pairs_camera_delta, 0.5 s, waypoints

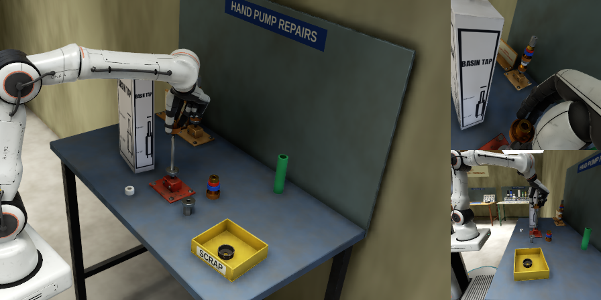R -161 -81 1580, -30 78 55, 35 -45 82, 39, tips 21 35 177, 33 95 179, 8 97 178, -14 61 79, -31 60 72. Camera 981, 7 -86 -50

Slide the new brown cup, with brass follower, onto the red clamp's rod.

position x=-3 y=+33 z=+19 rotation rx=+0.0 ry=+0.1 rz=-0.1 grip=-15 thumb thumb_x=+1 thumb_y=+16 thumb_z=-3 index index_x=-1 index_y=-10 index_z=-2 middle middle_x=+0 middle_y=-6 middle_z=-2 ring ring_x=+0 ring_y=+0 ring_z=+0 little little_x=+1 little_y=+0 little_z=+0
